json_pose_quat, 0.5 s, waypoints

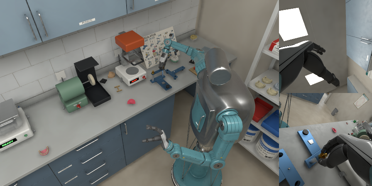R 252 -637 1020, 0 -1 -100, 65 76 -1, 20, tips 15 28 124, 23 63 125, 6 63 125. L 498 217 1237, 97 -6 22, 23 9 -97, 96, tips 15 12 123, 21 -106 124, 4 -106 125. Base. Camera 565 912 2232, -4 -72 -70, -100 9 -3
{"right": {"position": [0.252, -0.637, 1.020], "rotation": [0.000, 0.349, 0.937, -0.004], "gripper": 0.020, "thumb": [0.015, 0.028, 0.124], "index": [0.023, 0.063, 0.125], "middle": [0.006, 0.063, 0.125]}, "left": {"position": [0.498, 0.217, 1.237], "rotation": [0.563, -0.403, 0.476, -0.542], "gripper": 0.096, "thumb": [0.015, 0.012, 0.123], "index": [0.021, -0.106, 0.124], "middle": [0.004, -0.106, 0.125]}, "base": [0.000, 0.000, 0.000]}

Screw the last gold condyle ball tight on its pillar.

{"right": {"position": [0.252, -0.636, 1.020], "rotation": [0.000, 0.682, 0.731, -0.001], "gripper": 0.003, "thumb": [0.016, 0.039, 0.121], "index": [0.023, 0.058, 0.124], "middle": [0.006, 0.060, 0.124]}}
